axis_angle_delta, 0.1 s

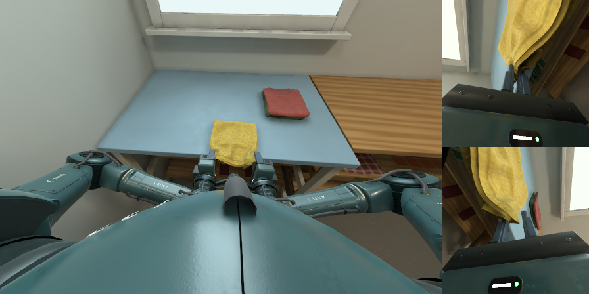R 405 -93 36, 95 3 -31, 31 -7 95, 27. L 413 67 25, 95 0 -31, -31 -4 -95, 7. Base. Head 5 52. Camera 104 7 475, 61 5 -79, 9 -100 0

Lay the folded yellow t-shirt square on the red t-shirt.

right position: 0.1 0.3 0.0
left position: 0.0 0.0 0.0; gripper: 0.6
base: 0.0 0.0 0.0
